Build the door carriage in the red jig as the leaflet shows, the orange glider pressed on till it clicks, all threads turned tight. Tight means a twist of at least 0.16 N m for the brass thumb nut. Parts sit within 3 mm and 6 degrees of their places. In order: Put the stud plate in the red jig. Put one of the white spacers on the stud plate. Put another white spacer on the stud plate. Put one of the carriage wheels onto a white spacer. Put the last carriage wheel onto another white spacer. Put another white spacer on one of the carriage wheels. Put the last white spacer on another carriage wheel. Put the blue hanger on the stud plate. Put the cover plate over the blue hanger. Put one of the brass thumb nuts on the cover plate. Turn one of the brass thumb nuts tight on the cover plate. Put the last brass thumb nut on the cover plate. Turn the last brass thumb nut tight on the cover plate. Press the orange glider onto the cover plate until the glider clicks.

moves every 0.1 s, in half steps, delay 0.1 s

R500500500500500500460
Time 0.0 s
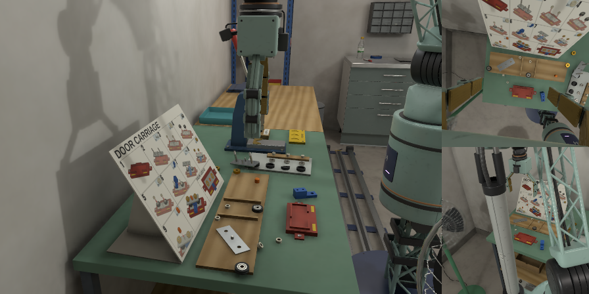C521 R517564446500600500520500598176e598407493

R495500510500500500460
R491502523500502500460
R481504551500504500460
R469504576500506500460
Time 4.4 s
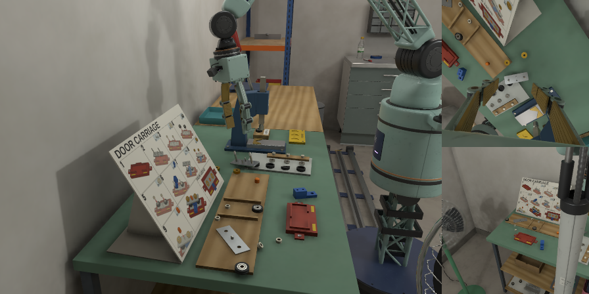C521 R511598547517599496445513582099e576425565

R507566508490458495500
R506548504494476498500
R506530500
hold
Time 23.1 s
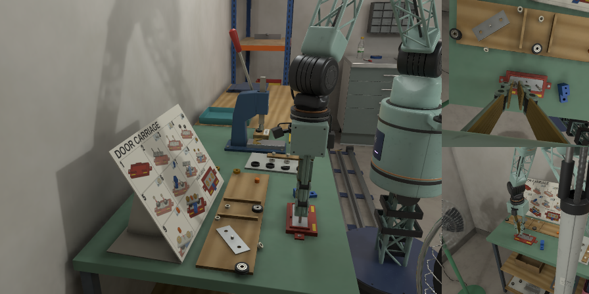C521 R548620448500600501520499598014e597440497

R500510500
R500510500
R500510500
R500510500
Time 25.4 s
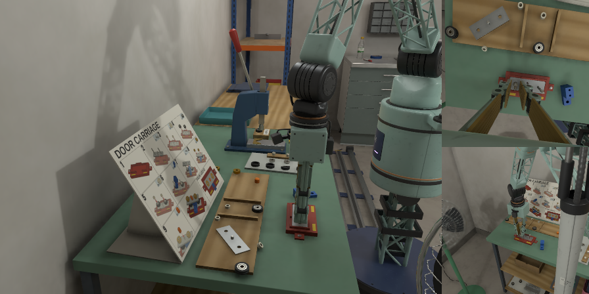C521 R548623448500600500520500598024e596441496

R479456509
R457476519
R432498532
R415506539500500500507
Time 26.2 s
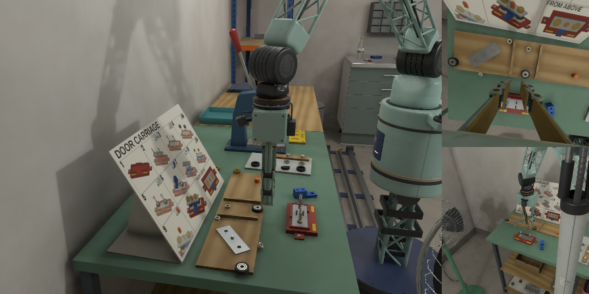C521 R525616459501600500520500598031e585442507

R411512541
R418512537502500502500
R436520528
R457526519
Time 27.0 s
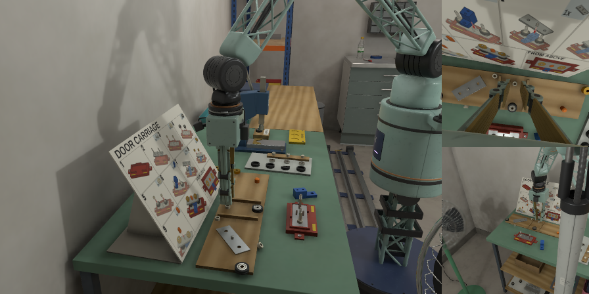C521 R500623471501600500519500598031e570454514

hold
R502500500
hold
hold
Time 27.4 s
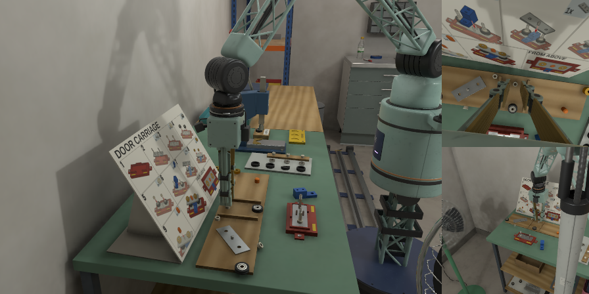C521 R500623470500600500519500598031e570454514

R500510500
R500520500
R500522500
R500516500
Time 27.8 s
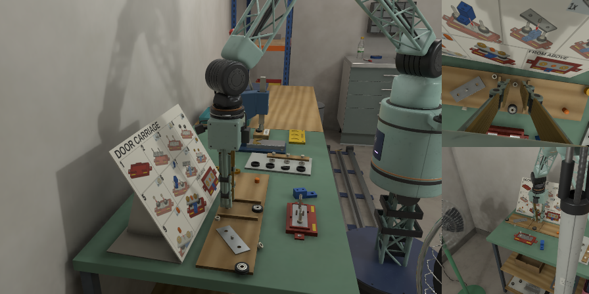C521 R501625470501600500519500598031e569456513

R500508500
R500506500
hold
R500500500500500500477
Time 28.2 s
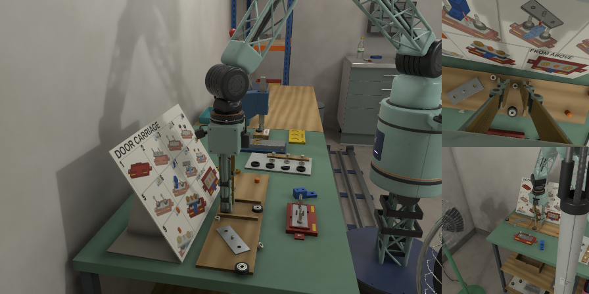C521 R501628470500600500519500598031e568457513

hold
hold
hold
hold
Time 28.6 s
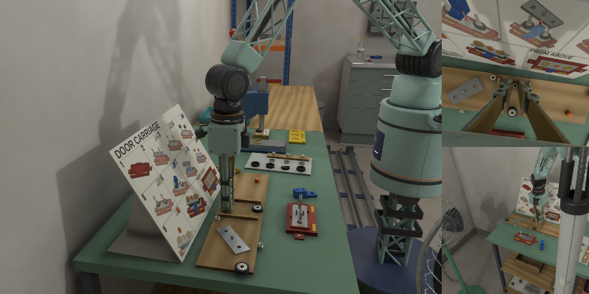C521 R501628470500600500519500598014e568457513

hold
R500498500
R500486500
R506474498
R528466498
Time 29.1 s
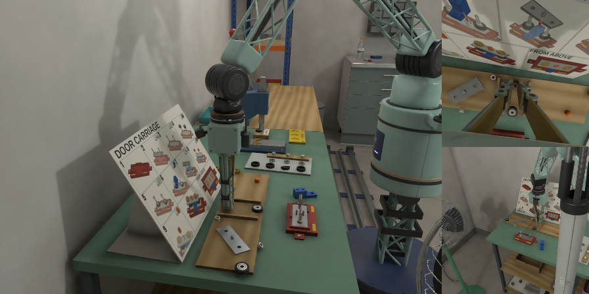C521 R501627470500600500519500598013e569456513

R552466495
R576466495
R593466492
R601468490
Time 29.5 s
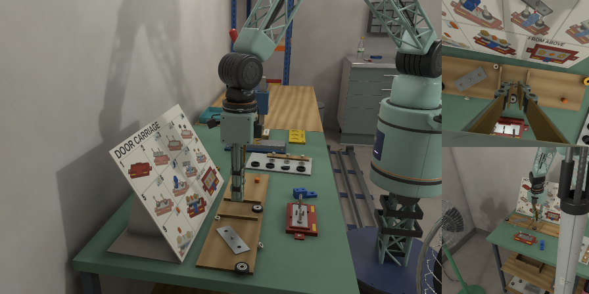C521 R510620469499600500520500598013e576447513

R603468492
R603470492
R601470492
R593472492500502496500
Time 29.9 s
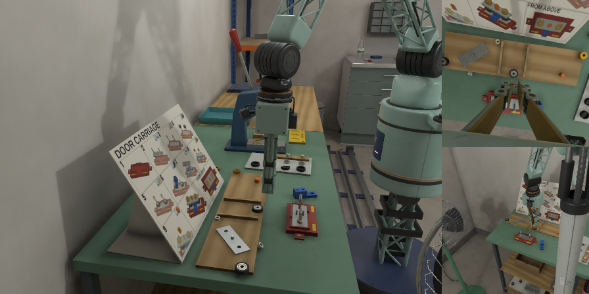C521 R532613468498600500519501598013e590435512

R581478493
R560496496
R538516496
R518526497
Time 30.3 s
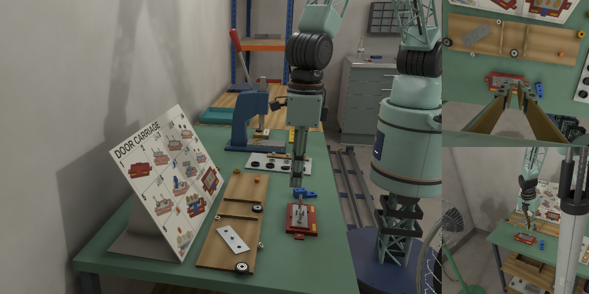C521 R549609466498600500520501598013e600427511

R504522498
R500510500
hold
hold
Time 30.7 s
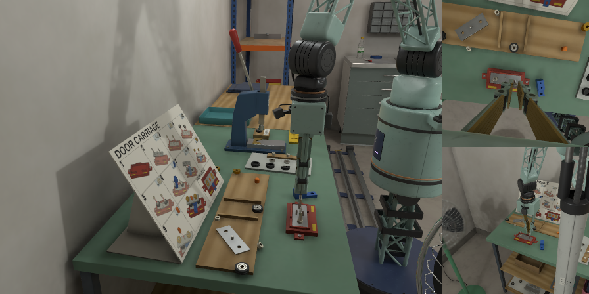C521 R551613466500600500520500598013e599429509

hold
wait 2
R500502498
R500504498
R500506500
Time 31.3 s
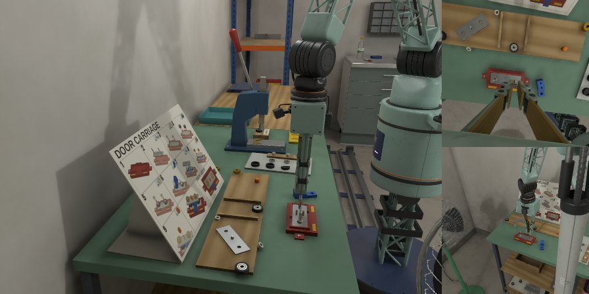C521 R552613466500600500520500598013e599429509

R500508500
R500508500
R500508500
R500508500502500500500
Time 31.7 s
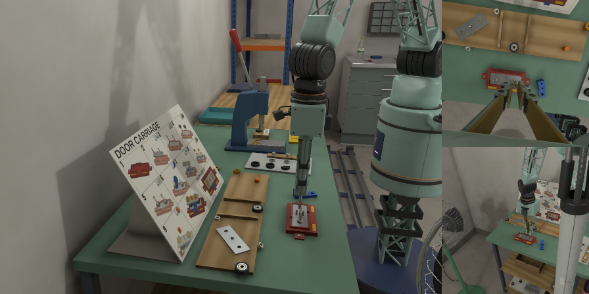C521 R551615466500600500520500598013e598430508

R500510500504500500500
R498512498506500498500
R498510498506500498500
R498510498506500498500
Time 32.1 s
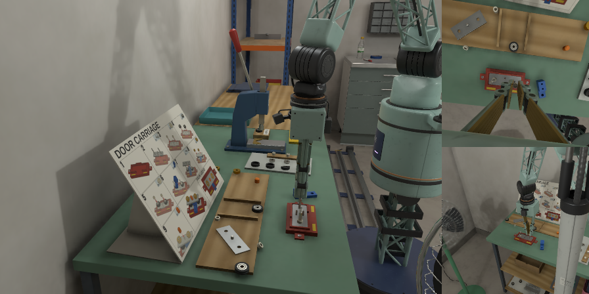C521 R551617466501600502520498598013e597432506

R500510498
R500508500498500502500
R502506504492500501500
R502504504492500501500
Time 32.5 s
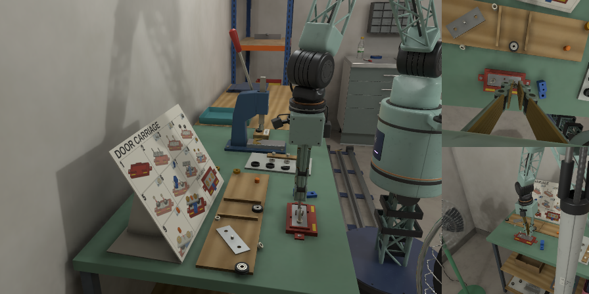C521 R551619465501600505520495598013e596434504

R500506502494500502500
R500510500
R500510500
R500510500
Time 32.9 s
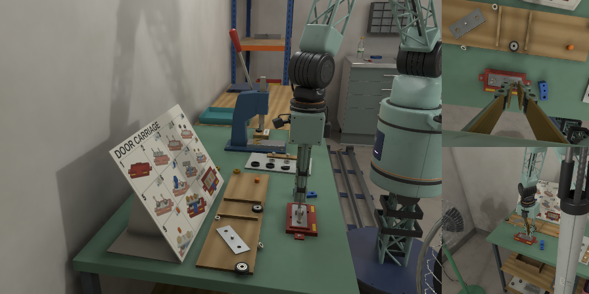C521 R551620466500600500520500598013e596434506

R500510500
R500510500
R500510500
R500510500
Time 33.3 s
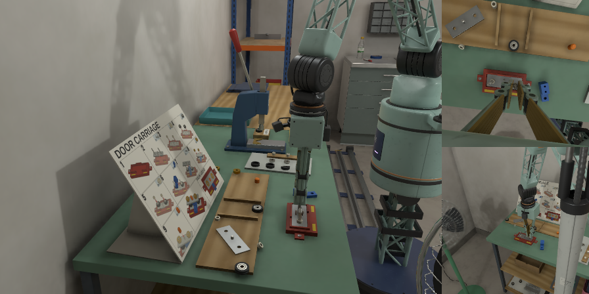C521 R551622466500600500520500598013e595435505

R500510500
R500510500
R500510500
R500510500
